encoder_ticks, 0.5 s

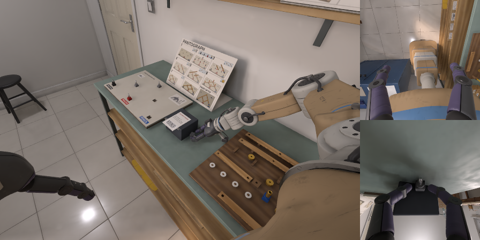R joints 58 68 -105 76 -3 5 -8, 472 -481 24, 63 22 -74, -33 95 0, 34, tips 0 -26 146, 0 25 147. L joints 127 2 -89 105 -81 36 -74, 283 48 350, -1 0 -100, 0 -100 0, 126, tips 0 75 146, 0 -74 147. Torso joints 582. Base. Head -40 42. Camera 81 -57 638, 57 -48 -67, -64 -77 0
2713,2816,858,2914,2017,2105,1953,34,0,-26,146,0,25,147,3496,2069,1034,3237,1121,2462,1206,126,0,75,146,0,-74,147,582,0,0,2048,1592,2527

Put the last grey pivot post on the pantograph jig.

2702,2791,861,2882,2025,2109,1957,32,0,-24,146,0,23,147,3496,2068,1035,3237,1121,2462,1205,126,0,75,146,0,-74,147,582,0,0,2048,1593,2527
